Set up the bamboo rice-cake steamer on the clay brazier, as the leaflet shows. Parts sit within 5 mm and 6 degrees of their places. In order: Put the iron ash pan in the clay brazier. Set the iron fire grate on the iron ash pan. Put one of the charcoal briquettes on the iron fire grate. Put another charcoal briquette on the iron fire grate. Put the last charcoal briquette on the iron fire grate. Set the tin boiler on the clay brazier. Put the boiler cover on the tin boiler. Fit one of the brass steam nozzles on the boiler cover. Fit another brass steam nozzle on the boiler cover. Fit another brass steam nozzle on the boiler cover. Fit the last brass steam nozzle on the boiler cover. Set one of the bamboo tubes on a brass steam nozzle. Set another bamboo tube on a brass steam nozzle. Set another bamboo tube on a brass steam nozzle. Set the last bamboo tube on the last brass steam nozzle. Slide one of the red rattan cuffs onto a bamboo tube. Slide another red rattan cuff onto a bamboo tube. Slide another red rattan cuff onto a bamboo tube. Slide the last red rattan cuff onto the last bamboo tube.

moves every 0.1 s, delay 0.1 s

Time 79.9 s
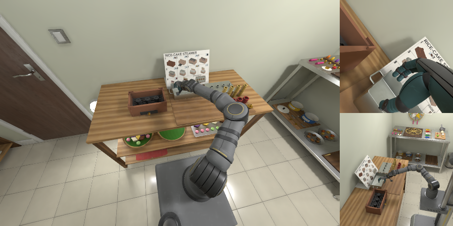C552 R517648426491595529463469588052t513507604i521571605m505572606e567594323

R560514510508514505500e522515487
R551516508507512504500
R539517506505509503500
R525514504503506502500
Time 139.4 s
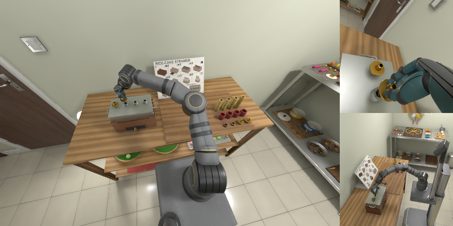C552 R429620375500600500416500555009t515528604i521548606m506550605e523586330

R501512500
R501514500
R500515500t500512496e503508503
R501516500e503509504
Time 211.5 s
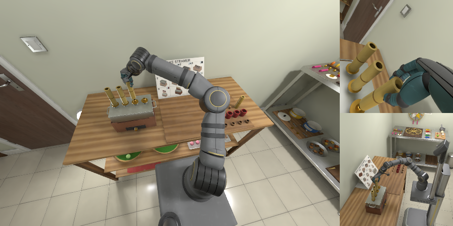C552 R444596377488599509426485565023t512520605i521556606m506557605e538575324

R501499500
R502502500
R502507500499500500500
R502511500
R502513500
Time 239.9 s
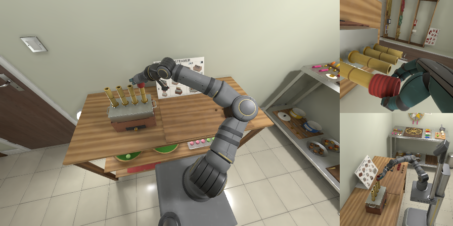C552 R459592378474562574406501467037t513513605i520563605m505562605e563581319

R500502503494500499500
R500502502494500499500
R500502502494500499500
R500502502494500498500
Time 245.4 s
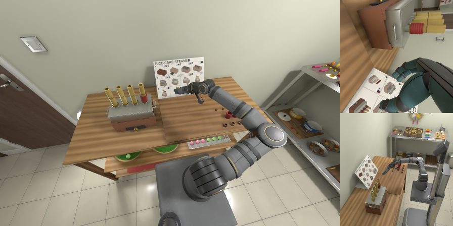C552 R521628396505573568400500507050t512508605i520570605m505570605e588598299

R567520517501518499500e509507483
R567521510500519499500e509506481
R568521504501519499500e509503477
R568522497501519499500e509501474
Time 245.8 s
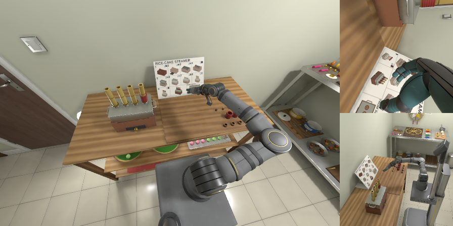C552 R544635402518573566404500527050t512508605i520570605m505570605e591600294

R567521491501518499500
R566520484500518499500
R565520479500518500500
R564520474500518500500e505498465
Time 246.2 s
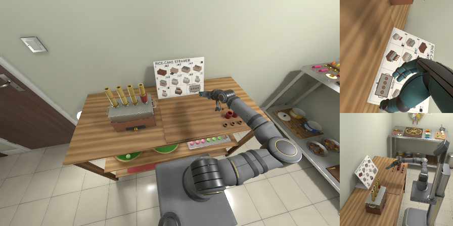C552 R566642399532572562411500546050t512508605i520570605m505570605e594601285

R563520472501518499500e504500465
R562520471501517499500e502499467
R561520471501517499500e501500470
R560520472500516500500e500501473
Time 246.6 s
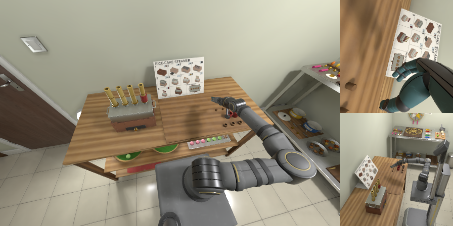C552 R587648390544571554423500563050t512508605i520570605m505570605e595600273

R552520475500515500500e500504479
R540521481500511500500
R526518488500507499500
R514512494500504499500
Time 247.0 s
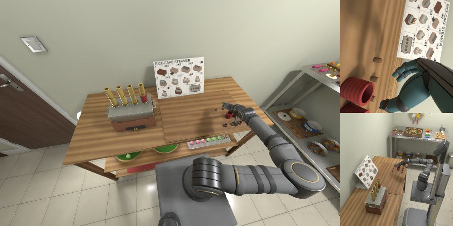C552 R605655382553571547434499575050t512508605i520570605m505570605e595601266

hold
hold
hold
hold
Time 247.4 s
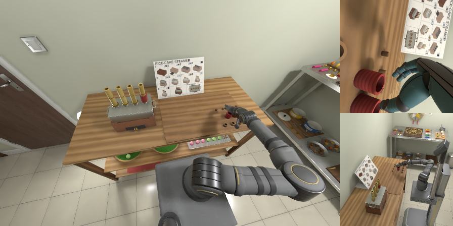C552 R609658380555571545437500577050t512508605i520570605m505570605e595602265

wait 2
R499499501
hold
R498500501
R499500501
R499500501
hold
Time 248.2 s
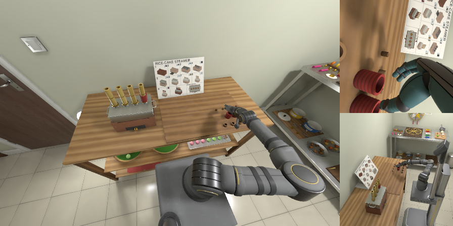C552 R609658380555570545437500577050t512508605i520570605m505570605e595602265

hold
R500509500t501497500i500503500m500503500
R500518500
R500525500
R500526501
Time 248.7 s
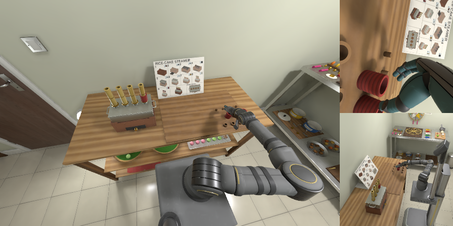C552 R609661380555570545437500577054t513506605i520573605m505573605e596603265

R500519501
hold
hold
hold
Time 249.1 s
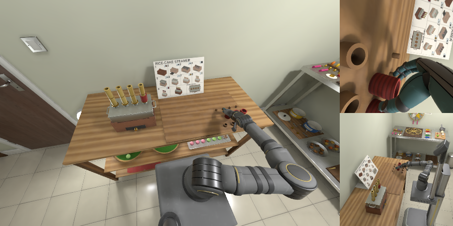C552 R609667380555570545437500577055t513505605i520573605m505573605e596607266

hold
Rt500503500i500498500m500497500
Rt500505500i500496500m500495500
Ri500495500m500495500
Rt500504500i500495500m500495500
Rt500504500i500495500m500495500
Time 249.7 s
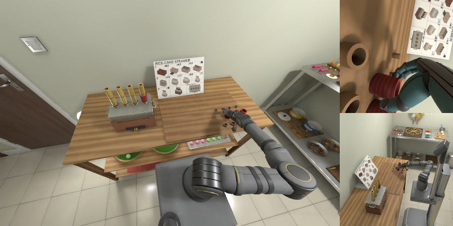C552 R609667380555570545437500577047t513509605i520569605m505569605e596607266

Rt500504500i500495500m500495500
Rt500504500i500495500m500495500
Rt500504500i500495500m500495500
Rt500499500i500499500m500497500
Rt500504499i500498499m500499499
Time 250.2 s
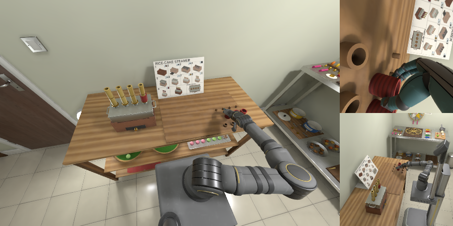C552 R609667380555570545437500577038t513512605i520563606m505562606e596607266

R499498501t500508499i499497499m500498499
R496489502500499500500e500497500
R490479505500498500500t500508499m500497499e499490500
R477472511501495500500i500496500
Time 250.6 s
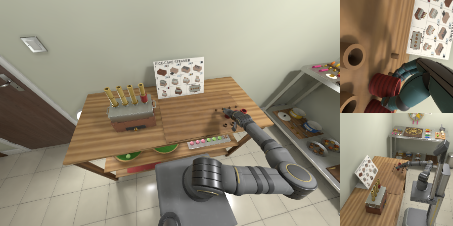C552 R608666380555570545436500577037t513513604i520563605m505563605e596607266

R463470518501492500500
R451468524502490499500
R446469527502489499500e498487522
R444469528502488499500e498491523
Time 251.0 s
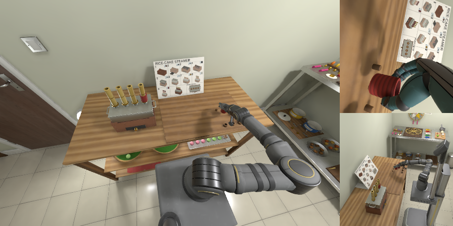C552 R597655386551569551430499571037t513513604i520563605m505563605e596602269

R443469528502488499500
R443470528502488499500
R443470528502488499500
R443469528502488500500
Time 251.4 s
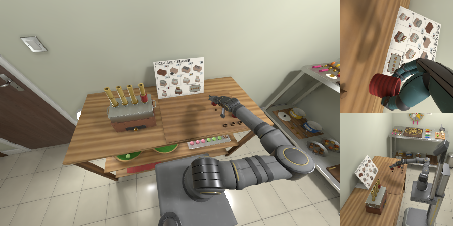C552 R578645396545568559421499562037t513514604i520563606m505563605e595598277

R442469527502488500500e491492532
R442469525502487499500e490494532
R441468522502487499500e489495531
R441468519502487499500
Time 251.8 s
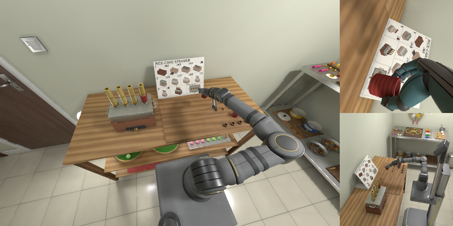C552 R559635405536566565413498550037t513514604i520563606m505563605e592595288

R440467516503487499500
R440467512503487499500
R439467508503487499500e484493526
R440466504502487499500e484494524
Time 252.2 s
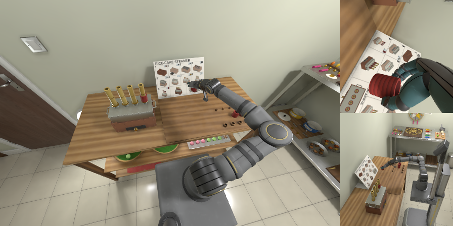C552 R539625410527564572407498537037t513514604i520563606m505563605e587592298

R439466500502487500500e484494522
R439466496502486500500e483492521
R440467492502486500500e483491518
R440467488503487499500e482490517
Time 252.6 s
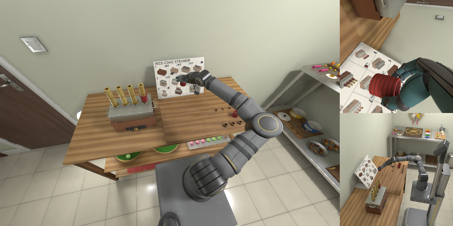C552 R519614410516562577403498522037t513514604i520563606m505563605e582590305

R441467484503487499500
R442467480502487499500
R443467477502487499500
R444468473502487499500
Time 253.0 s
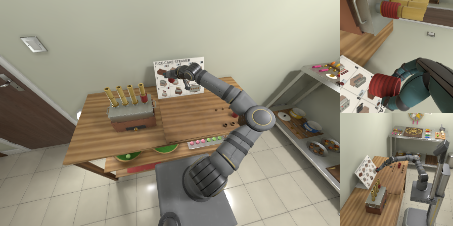C552 R499603405506560580400499508037t513514604i520563606m505563605e576586310

R445469470502487499500e482488509
R446469468502488500500e481489510
R446469468502488500500t501507499e479489510
R446471467502488500500e477488510
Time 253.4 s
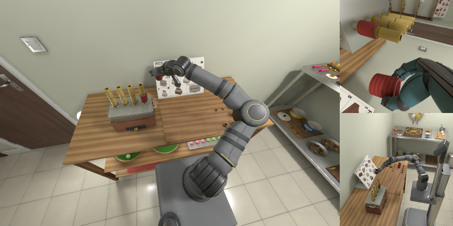C552 R481592396495558581400500494037t513514604i520563606m505563605e570582314

R446473466502487499500e475488510
R445475466502487499500e473489510
R445480466502487499500e471490510
R446489466502488500500e472492509
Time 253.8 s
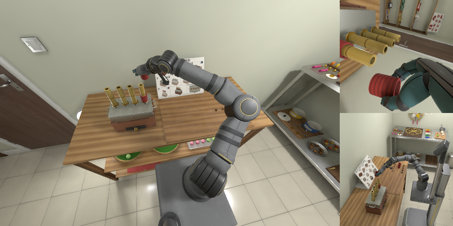C552 R462584385484556581402502479037t513514604i520563606m505563605e562578317

R450499469502489500500
R463511477502491500500
R477519486
R490517493
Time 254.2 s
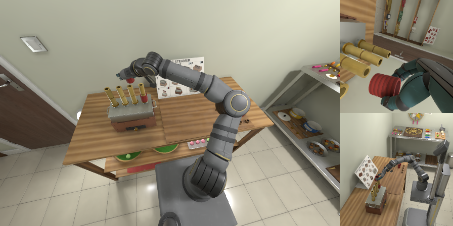C552 R447584375475555580405503468037t513514604i520563606m505563605e553575320

R496510497
hold
hold
hold
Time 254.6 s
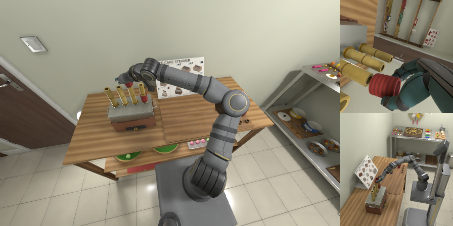C552 R445587374474554580406503467037t513514604i520563606m505563605e553575320

hold
hold
hold
R502499500
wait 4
R500501500498500499500
R500502500497500499500
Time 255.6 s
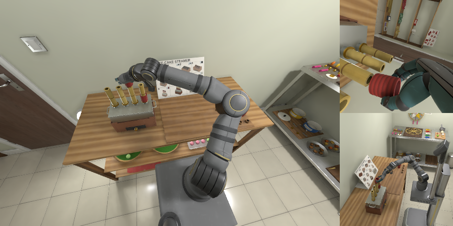C552 R445587374474554580406503467037t513514604i520563606m505563605e553575320

R499503501496500499500
R499504501495500499500
R500507501
R500510501
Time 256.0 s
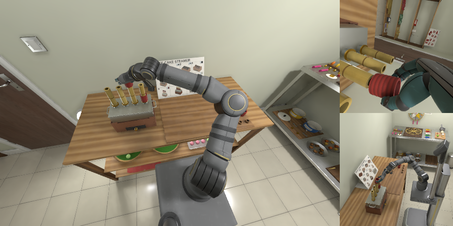C552 R445588374474558577406502467037t513514604i520563606m505563605e552576321

R500510503498500500500
R499509505498500500500
R499506506497500499500
R499504504496500499500
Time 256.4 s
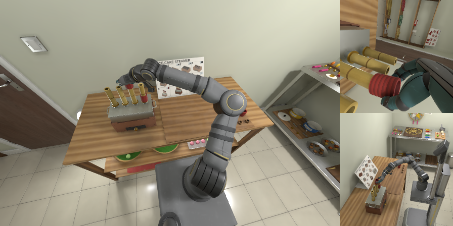C552 R444591375475560576406502467037t513514604i520563606m505563605e552577322

R500502503495500499500
R501502502494500499500
R501502503494500499500
R500502502494500499500
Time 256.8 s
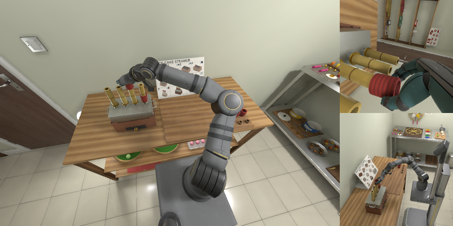C552 R444593376475564573406501467037t513514604i520563606m505563605e550578323

R500502503494500499500
R500502502494500499500
R500502502494500498500
R500502502495500498500
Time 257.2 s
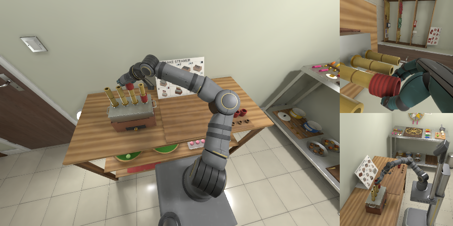C552 R444594376476569568406500467037t513514604i520563606m505563605e548579324

R500502503495500499500
R500502502495500499500
hold
R501500501
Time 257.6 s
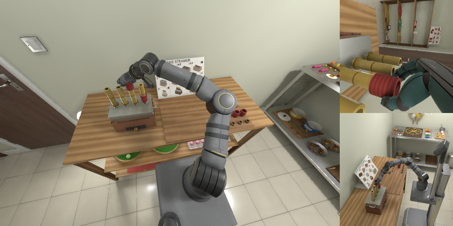C552 R444595377477574564406500467037t513514604i520563606m505563605e546580325

R501500501499500500500
hold
hold
hold
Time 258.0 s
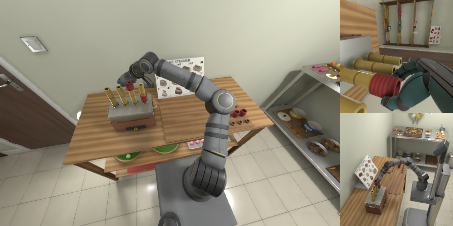C552 R444595377477575562406499467037t513514604i520563606m505563605e546580326

R500509500
R500520500e505509504
R501534500
R501542500
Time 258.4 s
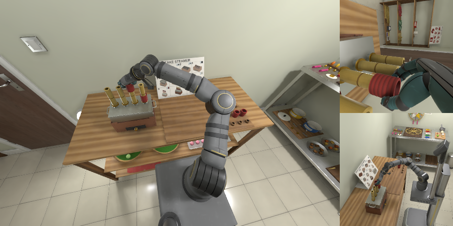C552 R444599377477575562406499467037t513514604i520563606m505563605e546581326

R501547500
R501547499
R501541499
R501533499
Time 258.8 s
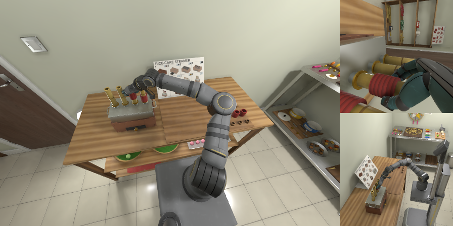C552 R444614377477575562406499467037t513514604i520563606m505563605e549585327

R501521499
hold
hold
hold
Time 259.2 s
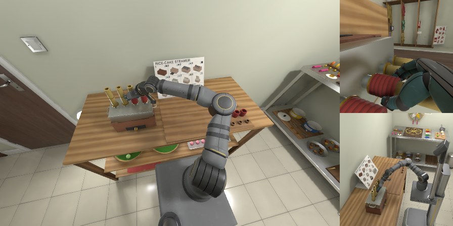C552 R444621377477575562406499467037t513514604i520563606m505563605e551587328

hold
Rt500505500m500498500
Rt500502500i500499500m500499500
Rt500499500i500501500m500501500
Rt500499500i500502500m500501500
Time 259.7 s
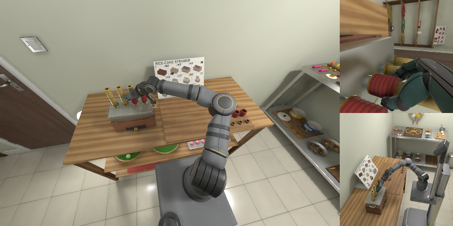C552 R444621377477575562406499467038t513513604i520563606m505563605e551587328

Rt500498500i500502500m500502500
Rt500498500i500503500m500503500
Rt500494500i500506500m500506500
Rt500494500i500505500
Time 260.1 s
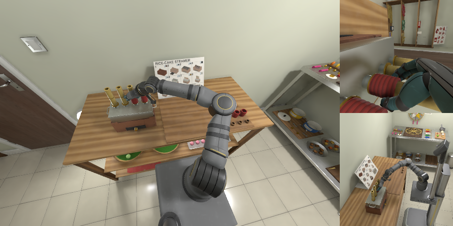C552 R444621377477575562406499467041t513511604i520566606m505565605e551587328

Rm500504500
Rt500498500
R501499499
R503496489e505497497
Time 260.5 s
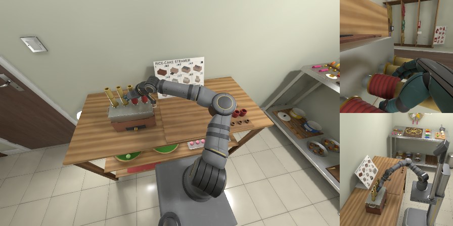C552 R444621377477575562406499467051t513506605i520571606m505570605e551587328

R507491477t500501500e511492492
R519486469
R533484468
R549484477t500501500
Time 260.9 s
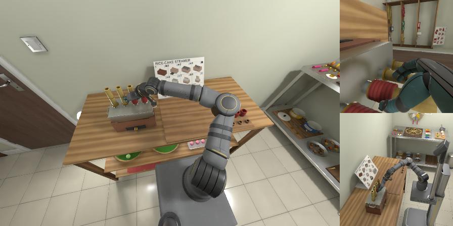C552 R446619371477575562406499467051t513507604i520571606m505570605e554585325

R561487489500501500500t500501500
R567493505500504500500e550518472
R569499518500506500500e544522474
R567505528500509499500e536522477
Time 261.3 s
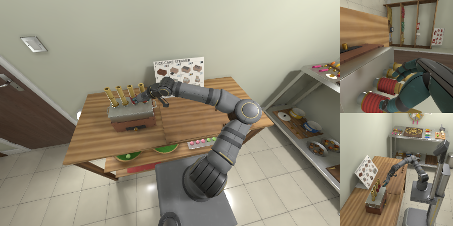C552 R464614366478575563405499468051t513507604i520571606m505570605e570585316

R564508534500510499500
R561511538500511499500
R559513541500512499500
R558514543501513500500
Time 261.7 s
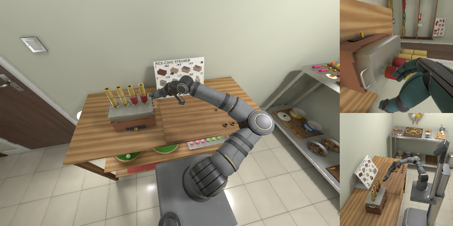C552 R485617376485575565402500478050t513507604i520571606m505570605e580593309

R557515544501513500500e511515491
R556515545501513500500e508515495
R556515545501513499500e505514498
R557516543501513499500
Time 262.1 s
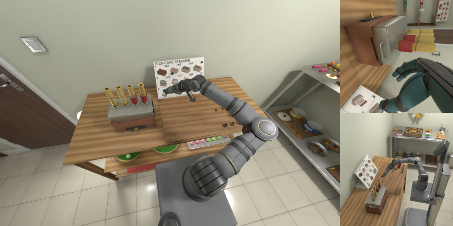C552 R504621390494574567400499492050t513507604i520571606m505570605e584598306

R559516541501514499500
R560517537501514499500
R562517533501515499500e504510497
R564518528501515499500
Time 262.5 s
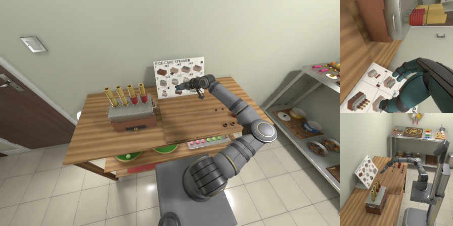C552 R523627404505574568400500507050t513508604i520571606m505570605e586601305

R566519523501516500500
R567519516501516500500
R568519510501517500500e509507486
R569519502501517499500e511508481
